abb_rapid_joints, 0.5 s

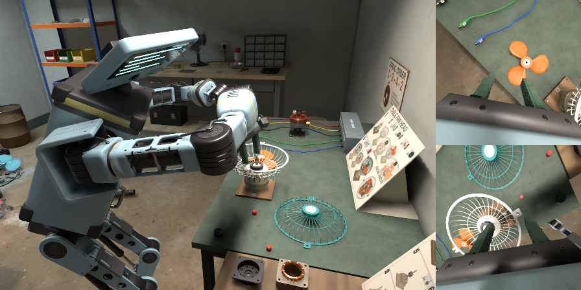R joints 127 23 -87 96 -90 95 117, 529 -79 1005, 16 -4 -99, -70 -71 -8, 66. L joints 105 54 -73 113 -119 89 66, 561 281 944, 44 9 -89, 17 -98 -1, 55. Torso joints 392. Base. Camera 328 -951 1467, 9 90 -43, 99 -12 -4
T_ROB_R: MoveAbsJ [127.4,23.1,-87.2,95.9,-90.1,95.0,117.3], vmax, fine, tool0;
T_ROB_R: g_MoveTo 65.8;
T_ROB_L: MoveAbsJ [105.3,54.0,-72.7,113.5,-119.2,89.0,66.0], vmax, fine, tool0;
T_ROB_L: g_MoveTo 55.1;
Set_torso [391.6];
Set_base [0.0,0.0,0.0];

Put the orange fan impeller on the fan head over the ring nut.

T_ROB_R: MoveAbsJ [129.1,45.2,-84.4,120.3,-93.9,93.7,90.6], vmax, fine, tool0;
T_ROB_L: MoveAbsJ [101.6,39.0,-76.1,94.7,-129.3,84.3,69.6], vmax, fine, tool0;
